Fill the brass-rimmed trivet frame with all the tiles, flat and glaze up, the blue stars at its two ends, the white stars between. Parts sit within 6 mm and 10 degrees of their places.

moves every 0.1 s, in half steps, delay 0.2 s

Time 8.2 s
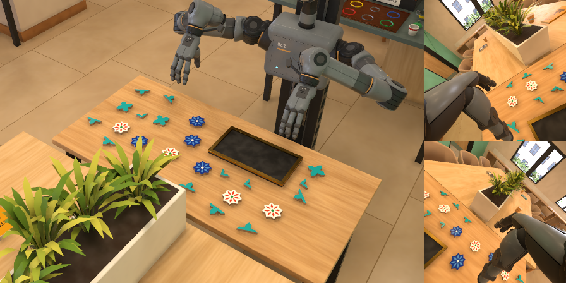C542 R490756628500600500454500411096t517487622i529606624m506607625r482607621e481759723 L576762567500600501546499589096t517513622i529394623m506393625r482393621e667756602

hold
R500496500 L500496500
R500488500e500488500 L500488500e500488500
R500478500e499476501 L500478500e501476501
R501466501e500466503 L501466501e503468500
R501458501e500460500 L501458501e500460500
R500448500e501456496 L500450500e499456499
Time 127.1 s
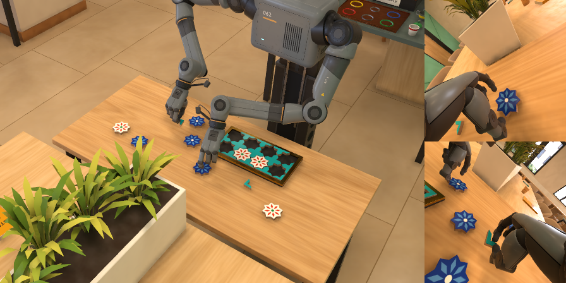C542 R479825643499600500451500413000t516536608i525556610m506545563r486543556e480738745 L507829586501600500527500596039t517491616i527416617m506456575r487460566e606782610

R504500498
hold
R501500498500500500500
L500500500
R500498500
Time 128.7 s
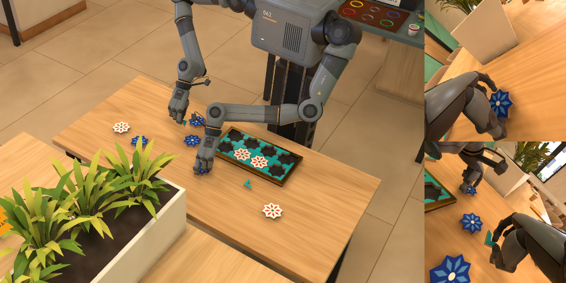C542 R481825642500600500460500408000t516536608i525556609m506545563r486543556e479736744 L504836585500600500527500596039t517491616i527416617m506456575r487460566e602781611

hold
L500500500
hold
hold
Lt501495493i500506493
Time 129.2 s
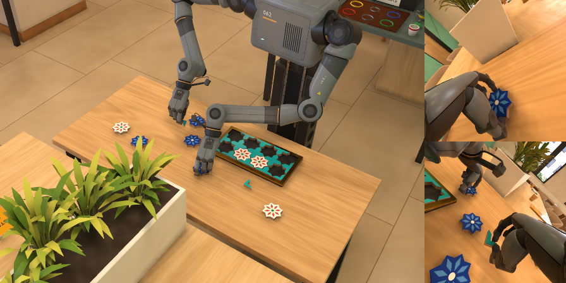C542 R481825642500600500460500408000t517536608i525556610m506545563r486543556e479736744 L504837585500600500527500596039t517492616i527416617m506456575r487460566e602781611

Lt500490491i499510491
Lt500497500i500502500
Lt500499504i500501504m500500498r500500498
R503500500500498500500 Li500503505m500500497r500500497
R508500499500494500500 Lt501496497i500505497
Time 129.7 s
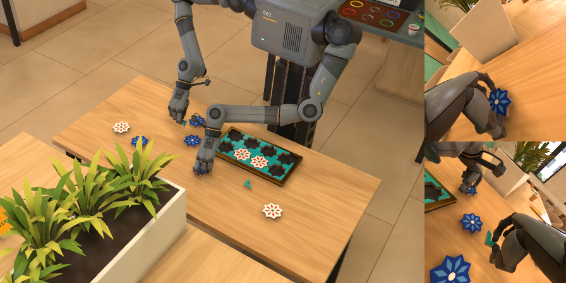C542 R481825642500600500460500408000t517536608i525556610m506545563r486543556e479736744 L504837585500600500527500596033t517487612i527419613m506456575r487460566e602781611

R517500497500488500500 Li500505496m500500497r500500498
R528500495500480500500 L500504500
R538500495500476500500 L500498500m500500498r500499499
R542500496500472500500 L502492501
R543500494500470500500 L507476500500502500500t501495500i500505499m500500499r500500499
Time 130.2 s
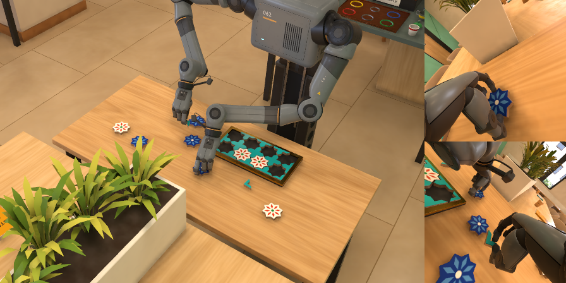C542 R486825641500600500471500404000t517536608i525556610m506545563r486543556e478736744 L504837585500600500527500596033t517487611i527420613m506456570r487459563e602781611

R542500496501472498500 L521456498500504500500t501494500i500506499m500500498r500500498
R542500496501472498500 L546450498500508500500
R543500494500470500500 L574458496500516500500t501493499i500507498m500500498r500499498e582510477
R545498495500470500500 L595472494500520500500e606508475
R545498495500472500500 L605488494501522498500t501491499i500509498m500500498r500499498
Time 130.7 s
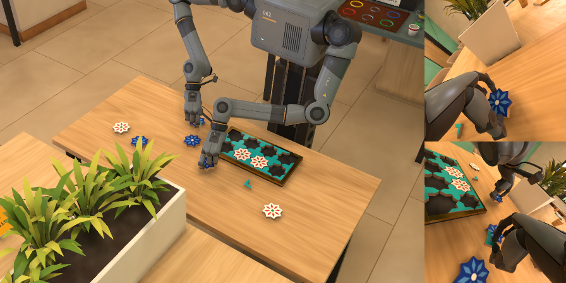C542 R497825640500600500498500400000t517536608i525556610m506545563r486543556e477735741 L511828585500600500532500595032t517487612i527420613m506456568r487459561e608783609

R543500494500472500500 L607498495501524498500
R542500496501470498500 L607500495500524500500t501490498i499510497m500499498r500500498
R542500496501470498500 L608502493500522500500e626466491
R543500494500472500500 L608502493501522498500m500499498r500499498
R543500494500472500500 L608504493501522498500
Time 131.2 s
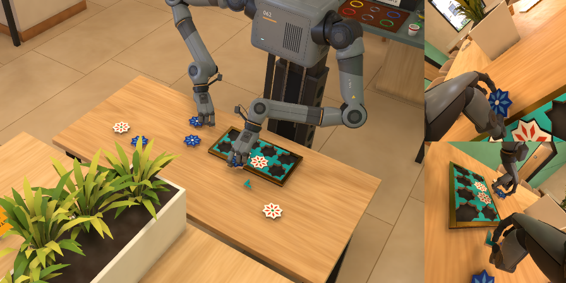C542 R509825638500600500526500404000t517536608i525556610m506545563r486543556e474735736 L540825583499600500551501586033t517487612i527421612m506455566r487458558e640782605

R541500495500470500500 L608508493500522500500
R542500496501470498500 L598512496500522500500
R543500494501472498500 L583512497501518498500e576426500
R542502493500472500500 L558510497501512498500
R541508495500470500500e488502455 L534510497500508500500
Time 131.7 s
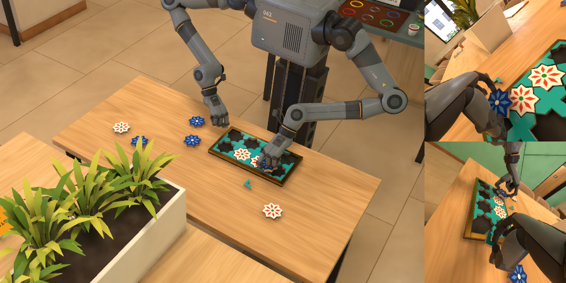C542 R522825637500600500552500415000t517536608i525556610m506545563r486543556e470735727 L569827582499600500568501573033t517487612i527421612m506455564r486457556e673765606

R538512495500474500500e490504451 L516506499500504500500
R532514496500478500500e494508459 L506502499
R524512497501484498500
R514508498501490498500
R506506499
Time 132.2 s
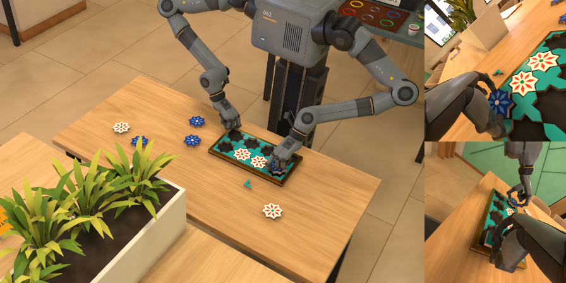C542 R532828636500600500571500430000t517536608i525556610m506545563r486543556e468737716 L576828581500600500572500569033t517487612i527421612m506455564r486457556e680756606

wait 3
L500500500
hold
hold
R502500497506500495500 L501500498505498503500
R502504494514502488500 L500502497510498507500
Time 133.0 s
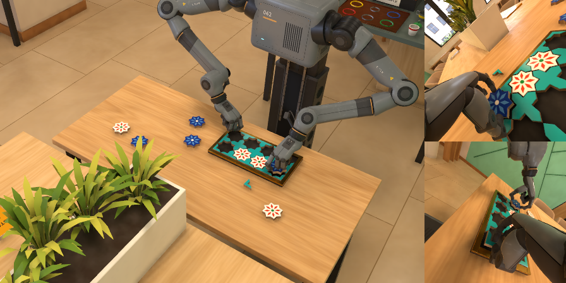C542 R533829636500600500573500432000t517536608i525556610m506545563r486543556e468738714 L576829581500600500572500569033t517487612i527421612m506455564r486457556e680756606

R502510494513502489500 L500506497508498506500
R501514496506500495500 L500510497
R500514500t503510495i499490494 L500510500502500501500
R500512503 L500508500
R498512506 L500508500
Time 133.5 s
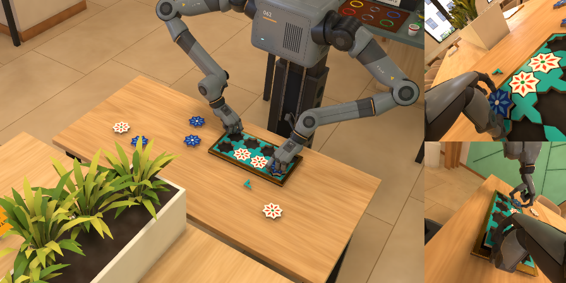C542 R533832635507599508573500431000t517536608i525556610m506545563r486543556e466736707 L575830581496600505571499571033t517487612i527421612m506455564r486457556e681756606

R498510506 L500510500
R498508506 L500510500
R498506506 L500506500
hold
hold
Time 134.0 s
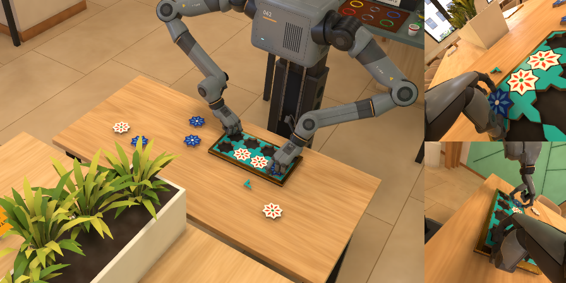C542 R533834636507599508573500432000t517536608i525556610m506545563r486543556e467737708 L575833581496600506571499570033t517487611i527420612m506455564r486457556e680757607

hold
Rt502505497i500495497 Lt501495499i500505499
R499502502t500501500i500499500 L500498500t500500501i500501500
Rt500499500i500501500 L500494500t500501502i500499502
R500500503t500498500i500502500 L500488500t501499500i500501500m500501511r500503510
R500494503t500497500i500503500 L496476499500504500500t501495498i500505498m500502509r500503509
R497484500500502500500t500499500i500501500m500500501 L491468496500510500500t501490498i499509497m500501504r500501504
